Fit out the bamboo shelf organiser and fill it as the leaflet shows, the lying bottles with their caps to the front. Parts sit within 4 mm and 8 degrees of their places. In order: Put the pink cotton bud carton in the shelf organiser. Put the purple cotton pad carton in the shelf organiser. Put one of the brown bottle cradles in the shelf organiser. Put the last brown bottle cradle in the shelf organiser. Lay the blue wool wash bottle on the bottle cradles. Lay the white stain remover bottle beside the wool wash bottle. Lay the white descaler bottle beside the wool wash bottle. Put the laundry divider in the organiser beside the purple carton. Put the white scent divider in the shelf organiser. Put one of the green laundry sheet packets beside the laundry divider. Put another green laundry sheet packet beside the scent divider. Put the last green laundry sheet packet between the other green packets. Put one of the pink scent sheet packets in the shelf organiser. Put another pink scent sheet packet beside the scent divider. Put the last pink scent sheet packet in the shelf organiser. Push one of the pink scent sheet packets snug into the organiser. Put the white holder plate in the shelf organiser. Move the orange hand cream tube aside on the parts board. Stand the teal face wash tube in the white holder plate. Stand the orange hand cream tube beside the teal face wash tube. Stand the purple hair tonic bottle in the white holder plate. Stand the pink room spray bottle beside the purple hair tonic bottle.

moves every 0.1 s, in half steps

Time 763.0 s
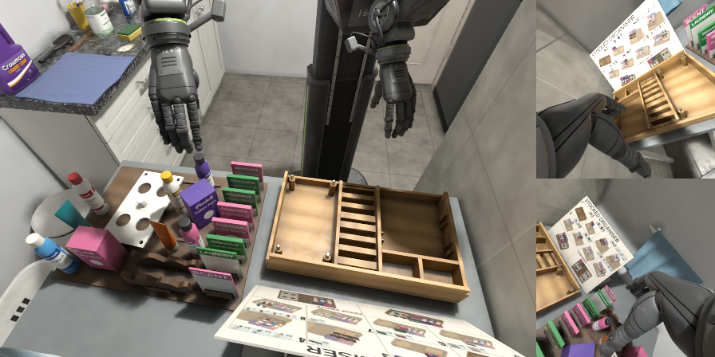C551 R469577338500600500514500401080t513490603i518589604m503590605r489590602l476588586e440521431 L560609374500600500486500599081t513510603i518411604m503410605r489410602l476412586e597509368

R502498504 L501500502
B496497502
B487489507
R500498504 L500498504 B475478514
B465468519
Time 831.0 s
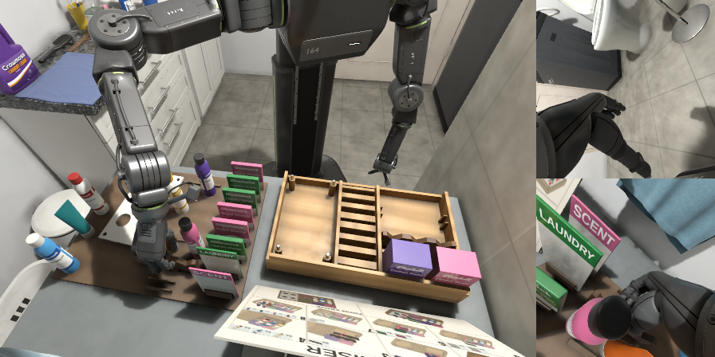C551 R445644313504599514482515403021t512522604i520556606m505556605r491534555l482532549e423571397 L618759465475587542411497454081t513510603i518411604m503410605r489410602l476412586e607647449

R503524501
R503532501
R503528501499500503500
R501518502
hold
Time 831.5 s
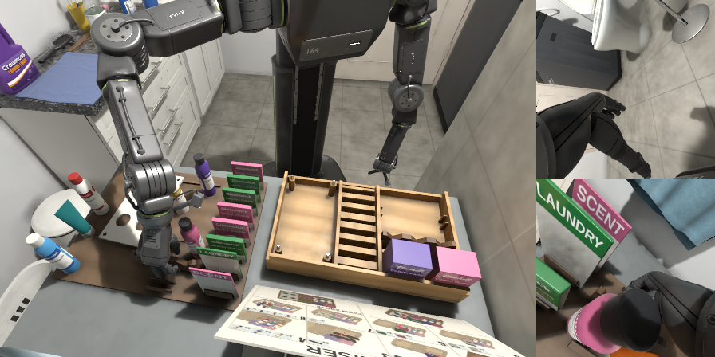C551 R445649313503599515481515403021t512522604i520556606m505556605r491534555l482532549e425572395 L618759465475587542411497454081t513510603i518411604m503410605r489410602l476412586e607647449

hold
Rt500503500i500496500m500497500
R503498503t500505500i500494500m500495500
Ri500494500m500495500
Rt500504500i500494500m500494500
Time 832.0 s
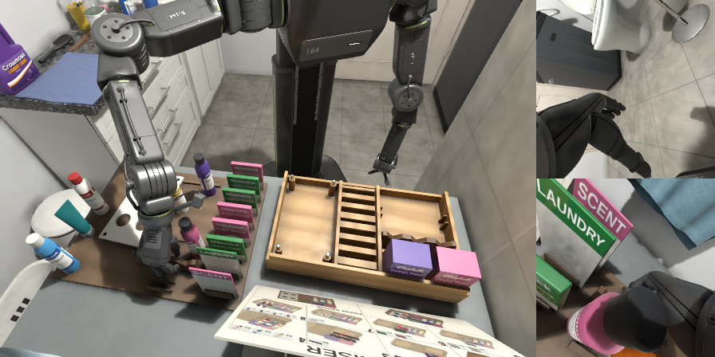C551 R445650313502599515482515403013t512526604i520551606m505552605r491534555l482532549e425572394 L618759465475587542411497454081t513510603i518411604m503410605r489410602l476412586e607647449

Rt500504500i500494500m500494500
R501498502t500504500i500497500m500494500
Rt500502499i499497499m500499499
Rt501507498i499496498m500498498r500500499
Rt501512496i499494498m500496497r500500497l501501498
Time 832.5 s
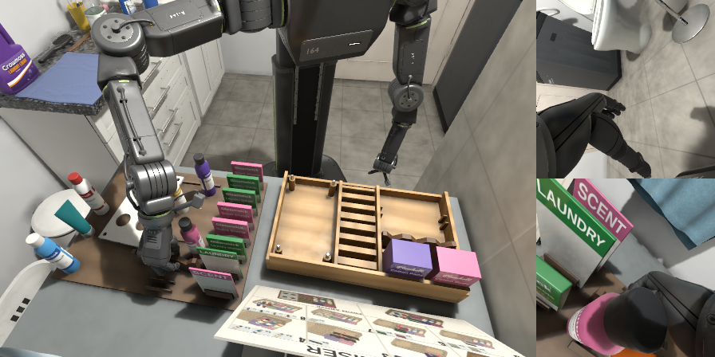C551 R445650313502599515482515403009t512527605i520548606m505549606r491534555l482532549e425572394 L618759465475587542411497454081t513510603i518411604m503410605r489410602l476412586e607647449

Rt501513496i499494498m500494498
R501494502i499493498m499494498
R502474504i498492497m499494497r500500498l500500498
R502448504r500500498
R502414504r500500498l500500498
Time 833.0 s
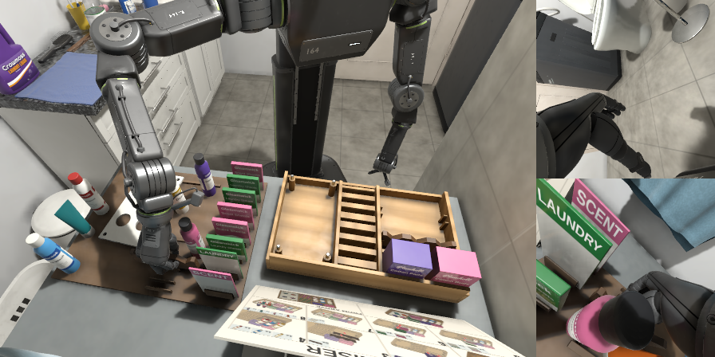C551 R445647313502599514482515403007t512528604i520547606m505548605r492534551l482533546e424571396 L618759465475587542411497454081t513510603i518411604m503410605r489410602l476412586e607647449

R501388502
R504370500t502512496i499494498r500500498l500501498
R507364501
R523366503
R539372504r500501498l500501499
